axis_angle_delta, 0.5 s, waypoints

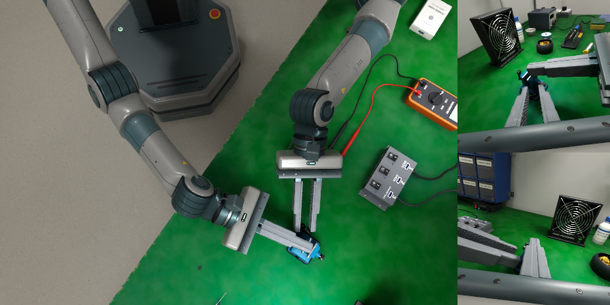R 895 248 75, 53 81 -25, 84 -54 1, 0. L 851 262 49, 84 -15 -53, -17 -99 1, 22. Camera 863 94 896, -23 4 -97, 18 98 0

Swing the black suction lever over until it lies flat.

right position: 0.0 0.0 -2.4; rotation: -0.75 0.65 0.10 3.2
left position: -1.7 0.2 -1.0; rotation: 0.58 -0.72 0.38 0.5; gripper: 2.2
